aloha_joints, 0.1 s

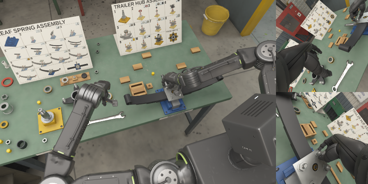R joints 102 26 -115 116 52 -56 82, 483 -1 113, 0 -1 -100, 91 42 0, 2, tips 6 29 104, 19 50 106, 6 37 62, -9 35 55, -18 33 50. L joints 104 85 -93 122 89 -63 14, 452 311 233, 0 0 -100, -90 43 0, 45, tips 13 0 104, 13 -79 106, 6 -37 62, -8 -34 55, -18 -33 50. Torso joints 712. Base. Camera 41 323 988, 45 -17 -88, -30 -95 3
[1.818, 1.491, -1.623, 2.135, 1.552, -1.093, 0.236, 0.56, 0.013, 0.000, 0.104, 0.013, -0.079, 0.106, 0.006, -0.037, 0.062, -0.008, -0.034, 0.055, -0.018, -0.033, 0.050, 1.786, 0.454, -2.009, 2.018, 0.904, -0.973, 1.423, 0.03, 0.006, 0.029, 0.104, 0.019, 0.050, 0.106, 0.006, 0.037, 0.062, -0.009, 0.035, 0.055, -0.018, 0.033, 0.050, 0.712, 0.000, 0.000, 0.000]

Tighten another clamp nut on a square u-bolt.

[1.818, 1.491, -1.623, 2.135, 1.552, -1.093, 0.236, 0.56, 0.013, 0.000, 0.104, 0.013, -0.079, 0.106, 0.006, -0.036, 0.061, -0.008, -0.034, 0.054, -0.018, -0.033, 0.050, 1.786, 0.455, -2.010, 2.019, 0.904, -0.974, 1.424, 0.00, 0.014, 0.034, 0.102, 0.015, 0.045, 0.104, 0.006, 0.037, 0.061, -0.009, 0.035, 0.055, -0.018, 0.034, 0.050, 0.712, 0.000, 0.000, 0.000]
